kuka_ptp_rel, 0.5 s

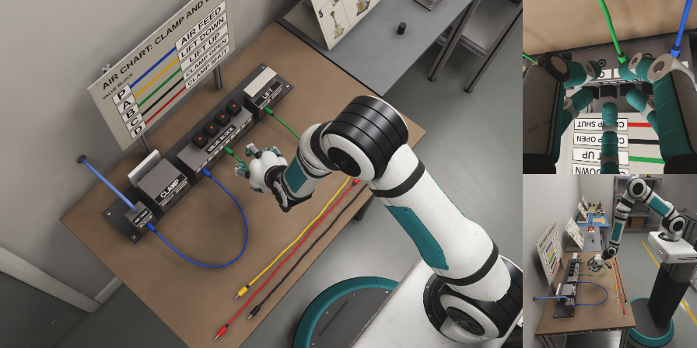R joints -1 49 121 22 -32 -41, 621 -38 979, 64 -19 -75, 75 39 54, 38, tips 0 -27 147, 26 -8 147, 16 22 147, -16 22 147, -26 -8 147. Torso joints 892. Base. Camera 240 367 2264, 25 -28 -93, -75 -66 0

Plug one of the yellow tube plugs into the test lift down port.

PTP_REL {A1 3.38, A2 0.34, A3 3.51, A4 14.51, A5 -5.06, A6 0.73}
GRIP(38.6)
